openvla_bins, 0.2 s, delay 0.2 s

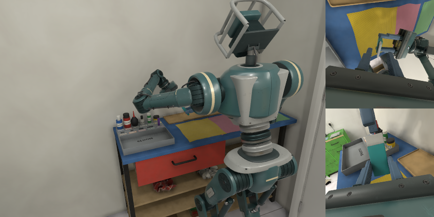R 155 14 1431, -95 29 15, 3 -37 93, 37. L 96 -48 1408, 63 73 27, 78 -57 -26, 37. Base. Camera 685, -6 -93 -37

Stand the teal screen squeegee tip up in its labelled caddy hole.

128 128 128 128 128 128 78 136 138 131 128 128 128 85 128 128 128
